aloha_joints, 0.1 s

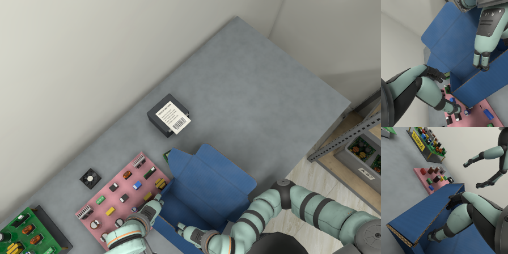R joints 46 2 -65 119 60 -136 108, 287 117 130, 0 0 -100, 87 50 0, 67, tips 12 -1 105, 18 79 105, 4 79 105. L joints 59 77 -50 130 100 -72 25, 400 187 213, 6 16 -99, -48 87 11, 66, tips 13 0 105, 18 -78 106, 4 -79 105. Torso joints 293. Base. Camera 299 111 1096, 29 -17 -94, -51 -86 0
[1.037, 1.343, -0.877, 2.271, 1.747, -1.265, 0.428, 0.82, 0.013, 0.000, 0.105, 0.018, -0.078, 0.106, 0.004, -0.079, 0.105, 0.804, 0.029, -1.126, 2.085, 1.055, -2.369, 1.883, 0.83, 0.012, -0.001, 0.105, 0.018, 0.079, 0.105, 0.004, 0.079, 0.105, 0.293, 0.000, 0.000, 0.000]

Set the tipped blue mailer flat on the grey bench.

[1.035, 1.346, -0.876, 2.331, 1.803, -1.272, 0.335, 0.82, 0.013, 0.000, 0.105, 0.018, -0.078, 0.106, 0.004, -0.079, 0.105, 0.805, 0.029, -1.126, 2.085, 1.055, -2.368, 1.882, 0.84, 0.013, 0.000, 0.105, 0.018, 0.079, 0.105, 0.004, 0.078, 0.105, 0.293, 0.000, 0.000, 0.000]
